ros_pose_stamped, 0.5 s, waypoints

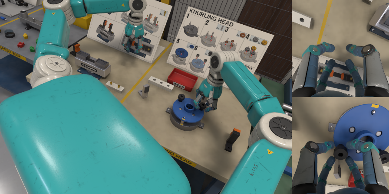R 511 9 91, 0 -1 -100, 24 97 -1, 36, tips 0 -25 123, 25 0 123, 0 24 123, -25 0 123. L 457 404 140, 0 0 -100, -100 -2 0, 35, tips 0 24 123, 24 0 123, 0 -24 123, -24 0 123. Base. Camera -79 -217 681, 52 47 -72, 76 -64 13
right_pose: {position: {x: 0.5108, y: 0.0091, z: 0.0913}, orientation: {x: 0.119, y: 0.993, z: -0.003, w: 0.001}}
right_gripper: {position: 0.0357}
right_thumb: {thumb_x: 0.0000, thumb_y: -0.0247, thumb_z: 0.1233}
right_index: {index_x: 0.0246, index_y: 0.0000, index_z: 0.1228}
right_middle: {middle_x: 0.0000, middle_y: 0.0244, middle_z: 0.1226}
right_ring: {ring_x: -0.0246, ring_y: 0.0000, ring_z: 0.1232}
left_pose: {position: {x: 0.4573, y: 0.4044, z: 0.1404}, orientation: {x: -0.713, y: 0.701, z: 0.000, w: 0.001}}
left_gripper: {position: 0.0349}
left_thumb: {thumb_x: 0.0000, thumb_y: 0.0242, thumb_z: 0.1233}
left_index: {index_x: 0.0241, index_y: 0.0000, index_z: 0.1232}
left_middle: {middle_x: 0.0000, middle_y: -0.0241, middle_z: 0.1232}
left_ring: {ring_x: -0.0241, ring_y: 0.0000, ring_z: 0.1232}
base: {forward: 0.0000, left: 0.0000, turn_left: 0.000}

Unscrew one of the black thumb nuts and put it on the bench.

right_pose: {position: {x: 0.5103, y: 0.0094, z: 0.0913}, orientation: {x: 0.634, y: 0.774, z: -0.002, w: 0.001}}
right_gripper: {position: 0.0365}
right_thumb: {thumb_x: 0.0000, thumb_y: -0.0248, thumb_z: 0.1233}
right_index: {index_x: 0.0248, index_y: 0.0000, index_z: 0.1226}
right_middle: {middle_x: 0.0000, middle_y: 0.0247, middle_z: 0.1224}
right_ring: {ring_x: -0.0247, ring_y: 0.0000, ring_z: 0.1231}
left_pose: {position: {x: 0.4574, y: 0.4053, z: 0.1409}, orientation: {x: -0.713, y: 0.701, z: 0.000, w: 0.002}}
left_gripper: {position: 0.0352}
left_thumb: {thumb_x: 0.0000, thumb_y: 0.0248, thumb_z: 0.1226}
left_index: {index_x: 0.0244, index_y: 0.0000, index_z: 0.1227}
left_middle: {middle_x: 0.0000, middle_y: -0.0244, middle_z: 0.1227}
left_ring: {ring_x: -0.0244, ring_y: 0.0000, ring_z: 0.1227}
base: {forward: 0.0003, left: 0.0000, turn_left: 0.000}
